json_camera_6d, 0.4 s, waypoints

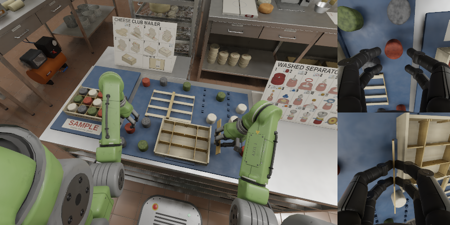R 230 128 703, -30 48 83, -93 -34 -14, 0, tips 18 -6 146, 18 7 146, -18 7 146, -18 -6 146. L -200 43 747, 0 56 83, -95 -25 17, 46, tips 18 31 147, 18 -31 147, -18 -31 147, -18 31 146. Base. Head 12 56. Camera 748, 0 -56 -83
{"right": {"position": [0.230, 0.128, 0.703], "rotation": [-0.212, 0.812, -0.545, -0.931, -0.337, -0.141], "gripper": 0.000, "thumb": [0.018, -0.006, 0.146], "index": [0.018, 0.007, 0.146], "middle": [-0.018, 0.007, 0.146], "ring": [-0.018, -0.006, 0.146]}, "left": {"position": [-0.200, 0.043, 0.747], "rotation": [-0.304, 0.788, -0.536, -0.953, -0.254, 0.167], "gripper": 0.046, "thumb": [0.018, 0.031, 0.147], "index": [0.018, -0.031, 0.147], "middle": [-0.018, -0.031, 0.147], "ring": [-0.018, 0.031, 0.146]}, "base": [0.000, 0.000, 0.000], "head": [0.208, 0.977]}

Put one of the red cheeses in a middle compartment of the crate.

{"right": {"position": [0.131, 0.110, 0.678], "rotation": [-0.203, 0.754, -0.625, -0.969, -0.246, 0.018], "gripper": 0.000, "thumb": [0.018, 0.016, 0.133], "index": [0.018, -0.025, 0.124], "middle": [-0.018, -0.026, 0.124], "ring": [-0.018, 0.028, 0.123]}, "left": {"position": [-0.200, 0.043, 0.747], "rotation": [-0.304, 0.788, -0.535, -0.953, -0.253, 0.168], "gripper": 0.046, "thumb": [0.018, 0.031, 0.147], "index": [0.018, -0.031, 0.147], "middle": [-0.018, -0.031, 0.147], "ring": [-0.018, 0.031, 0.146]}, "base": [0.000, 0.000, 0.000], "head": [0.211, 0.977]}
